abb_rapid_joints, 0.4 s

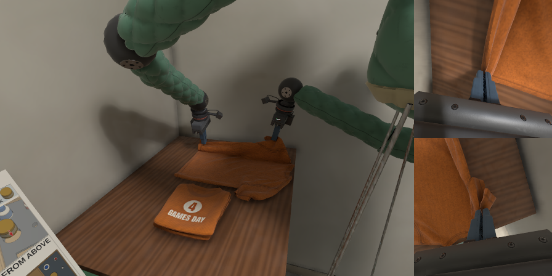R joints -6 13 -8 121 9 -98 -8, 572 -253 112, 25 -1 -97, 35 -93 10, 3. L joints 71 11 -109 66 80 -50 -90, 850 -101 57, 10 -19 -98, -47 85 -22, 3. Torso joints 942. Base. Camera 26 562 501, 71 -59 -38, -65 -76 -4
T_ROB_R: MoveAbsJ [-6.5,12.9,-7.6,121.1,8.7,-97.6,-7.9], vmax, fine, tool0;
T_ROB_R: g_MoveTo 2.7;
T_ROB_L: MoveAbsJ [70.8,10.6,-108.8,66.1,80.1,-49.6,-89.9], vmax, fine, tool0;
T_ROB_L: g_MoveTo 2.7;
Set_torso [941.7];
Set_base [0.0,0.0,0.0];

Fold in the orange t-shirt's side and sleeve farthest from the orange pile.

T_ROB_R: MoveAbsJ [-7.3,10.0,-3.3,119.9,6.5,-93.9,-1.3], vmax, fine, tool0;
T_ROB_R: g_MoveTo 1.9;
T_ROB_L: MoveAbsJ [70.3,8.0,-108.6,62.2,81.5,-52.2,-91.6], vmax, fine, tool0;
T_ROB_L: g_MoveTo 0.2;
Set_base [0.0,-0.1,0.0];
